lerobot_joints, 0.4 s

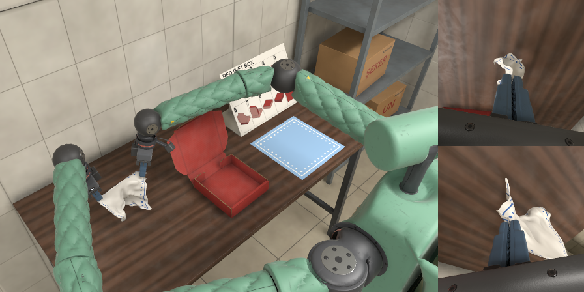R joints 101 2 -99 76 -76 70 -157, 804 296 201, 4 22 -97, -77 63 11, 2. L joints 88 63 -81 91 100 -91 -68, 817 469 203, -1 -22 -97, 99 -11 2, 2. Torso joints 610. Base. Camera -81 777 1214, 53 -51 -68, -70 -72 0
{"right_j1.pos": 101.1, "right_j2.pos": 1.6, "right_j3.pos": -99.4, "right_j4.pos": 76.3, "right_j5.pos": -76.0, "right_j6.pos": 70.5, "right_j7.pos": -157.4, "right_grip.pos": 2, "left_j1.pos": 88.2, "left_j2.pos": 62.9, "left_j3.pos": -81.4, "left_j4.pos": 90.8, "left_j5.pos": 100.3, "left_j6.pos": -90.8, "left_j7.pos": -67.9, "left_grip.pos": 2, "t1.pos": 609.7, "forward.pos": 0.0, "left.pos": 0.0, "turn_left.pos": 0.0}

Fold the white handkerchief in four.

{"right_j1.pos": 100.6, "right_j2.pos": 2.4, "right_j3.pos": -101.1, "right_j4.pos": 80.3, "right_j5.pos": -81.3, "right_j6.pos": 66.8, "right_j7.pos": -156.0, "right_grip.pos": 0, "left_j1.pos": 85.2, "left_j2.pos": 68.1, "left_j3.pos": -80.7, "left_j4.pos": 98.9, "left_j5.pos": 95.7, "left_j6.pos": -81.7, "left_j7.pos": -61.2, "left_grip.pos": 4, "t1.pos": 608.8, "forward.pos": 0.0, "left.pos": 0.1, "turn_left.pos": 0.0}
